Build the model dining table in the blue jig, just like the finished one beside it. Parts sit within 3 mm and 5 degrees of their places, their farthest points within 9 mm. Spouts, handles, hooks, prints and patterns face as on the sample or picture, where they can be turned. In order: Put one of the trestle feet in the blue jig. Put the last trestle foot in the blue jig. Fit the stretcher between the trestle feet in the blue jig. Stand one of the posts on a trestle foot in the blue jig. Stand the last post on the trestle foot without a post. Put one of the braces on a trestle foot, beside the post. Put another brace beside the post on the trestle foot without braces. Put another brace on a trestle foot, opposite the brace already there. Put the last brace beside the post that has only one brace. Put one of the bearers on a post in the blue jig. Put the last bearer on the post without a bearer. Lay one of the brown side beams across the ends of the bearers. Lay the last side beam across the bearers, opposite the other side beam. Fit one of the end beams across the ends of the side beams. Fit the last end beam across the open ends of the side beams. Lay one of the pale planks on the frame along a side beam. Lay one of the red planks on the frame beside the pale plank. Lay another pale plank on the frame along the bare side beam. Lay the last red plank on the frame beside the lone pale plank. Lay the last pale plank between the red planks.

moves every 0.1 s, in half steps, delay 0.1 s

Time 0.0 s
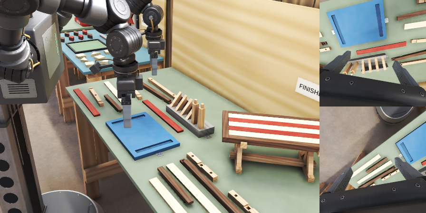C528 R482614443500600500490500599110e430522415 L498618551500600500490500599110e446521587

hold
R500496500 L500496500
R500484500e500484500 L500484500e500484500
R500466500e500466500 L500466500e500466500
R500450502e500452500 L500450500e500452500
R498442502e496448501 L498442502e496448501
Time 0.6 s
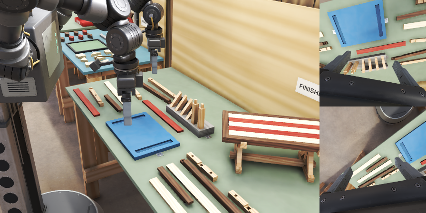C528 R483611443500600500490500599110e430519415 L498615551500600500490500599110e446518587

R498446502e498450502 L498446502e496450501
R500452500e498452502 L500450502e498452500
R500454500e500454500 L500454500e500454500
R500454500e500454500 L502456500e500454500
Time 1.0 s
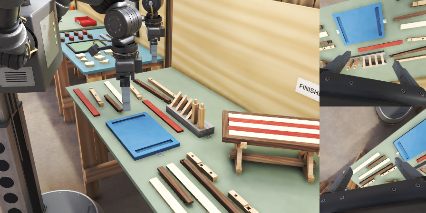C528 R482600443500600500490500599110e429509415 L498604551500600500490500599110e445508587

R500454500e500454500 L500456500e502454500
R500456500e502454500 L498456500e502456500
R500460500e504458499 L498460500e504458501
R500474500e505470497 L500474500e504468499
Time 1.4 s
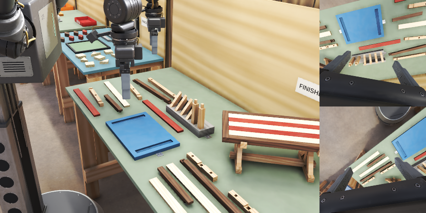C528 R482590443500600500490500599110e430498415 L498594551500600500490500599110e445497587

R500490500
hold
hold
hold
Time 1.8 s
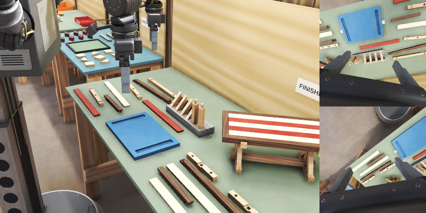C528 R482588443500600500490500599110e430496414 L498592551500600500490500599110e446495587

hold
L497502507500496500500
L495506517500490500500
L490514533500480500500
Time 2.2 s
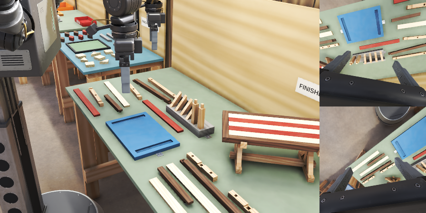C528 R482588443500600500490500599110e430496415 L498592551500600500489500599110e446495587

R500500502 L483520546500470500500
L479526557500464500500e513504563
L478528563500460500500e519514581
L478528565500460500500e521520585
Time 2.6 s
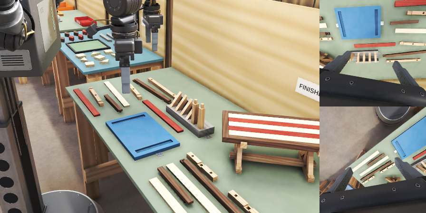C528 R482588443500600500490500599110e430496414 L495596559500600500472500596110e447495595

L480528565500458500500e517524583
L478528563500458500500e517530585
L478528563500458500500e516536586
L478526563500460500500e513538584
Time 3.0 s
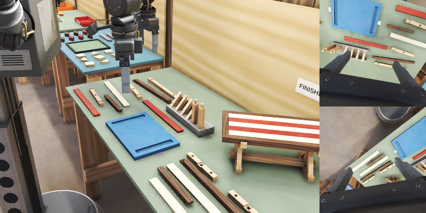C528 R482588443500600500490500599110e430496414 L491602572500600500446500584110e451500612

L478528563500460500500e509540581
L478528565500460500500e502536574
L478528565500460500500e497530569
L478528563500460500500e495534568
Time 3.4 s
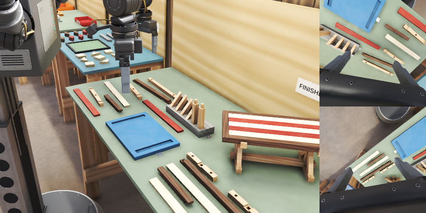C528 R482588443500600500490500599110e430496414 L487607584500600500425501566110e453507629

L478528563500458500500e493540570
L478528563500458500500
L478528565500458500500
L478528563500460502500
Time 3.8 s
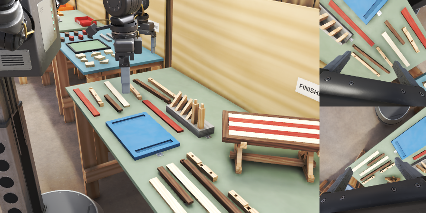C528 R482588443500600500490500599110e430496414 L483613597501600500409501542110e451514642

L478528563500460502500e482542564
L478528561502460500500e482546564
L478528563502460500500e477536559
L478528563500458500500
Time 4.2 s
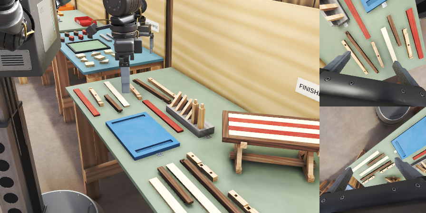C528 R482588443500600500490500599110e430496414 L478619610500600500401500513110e446523657

L478528563500458500500e467534557
L478528563500460500500e467546559
L478530565500460500500
L480528563500460500500
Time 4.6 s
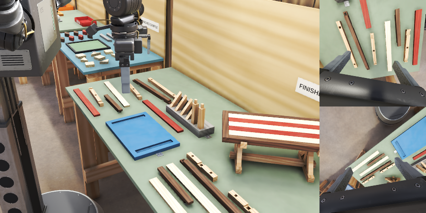C528 R482588443500600500490500599110e430496414 L474625623500600500401500485110e439530669

L478528563502460500500
L480526561502460500500
L479526559500460500500
L482522552500466500500
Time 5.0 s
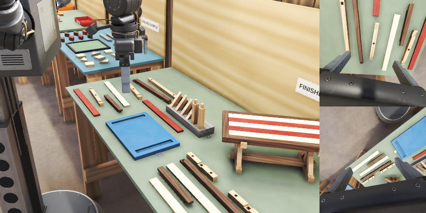C528 R482588443500600500490500599110e430496414 L470630634500600500408500461110e434534675

L484518542500474500500
L491512529500482500500
L495508517500488500500
L499504508
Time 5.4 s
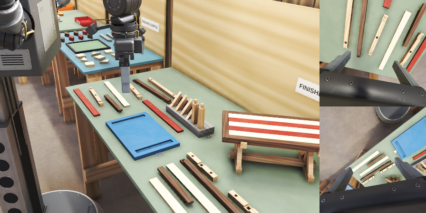C528 R482588444500600500490500599110e430496414 L467634643500600499418500443110e427539681

hold
hold
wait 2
R500498498
R501498492500500498500
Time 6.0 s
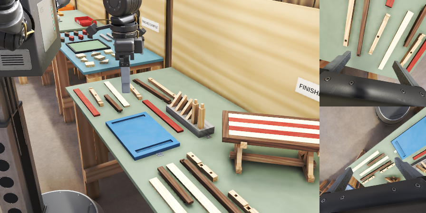C528 R482588443500600500490500599110e430496414 L467634644500600500419500442110e427539681

R501496484503500496500
R503494474505500495500
R503492464505500495500
R502490456505498493500e466510473
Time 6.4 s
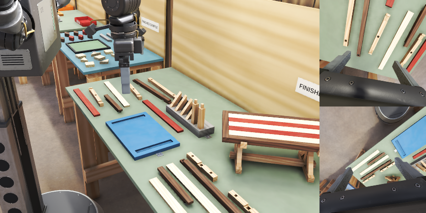C528 R483587441502600502490499599110e428497412 L467634644500600500419500442110e427539681

R501492449508498491500e460514466
R501492443510496490500e452520461
R500496437510496488500e450528454
R496500432510496488500e446536451
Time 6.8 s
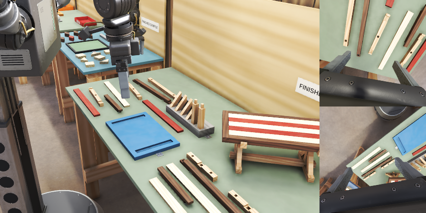C528 R483586431507599507488494599110e420500405 L467634644500600500419500442110e427539681

R495508430513494486500e445546447
R493516429515490485500
R493524431515488485500
R491534437515486485500
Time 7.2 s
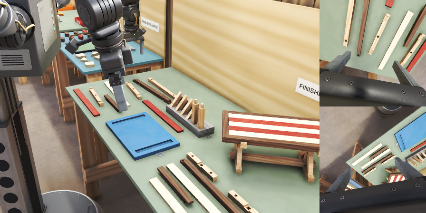C528 R482587418516597517483486598110e409509395 L467634644500600500419500442110e427539681

R494546446515484483500
R498558455516480481500e466592455
R504568468516476481500e479602459
R509578483516472481500e492608466
